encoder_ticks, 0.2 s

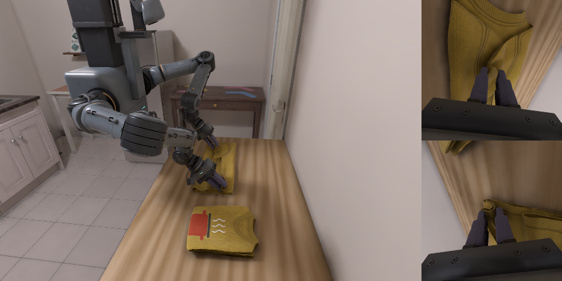R joints 99 38 -125 128 -55 -58 80, 487 -177 33, 73 0 -68, -68 0 -73, 18. L joints 106 24 -124 134 -71 -41 108, 423 135 43, 58 0 -81, 81 0 58, 18. Torso joints 491. Base. Camera 543 -886 624, -12 87 -47, 99 13 -2
3178,2485,626,3505,1426,1386,2959,18,3257,2322,641,3574,1240,1578,3282,18,491,0,0,2048

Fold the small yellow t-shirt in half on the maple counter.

3177,2488,633,3523,1398,1384,2987,21,3261,2320,647,3585,1231,1596,3295,21,491,0,0,2048
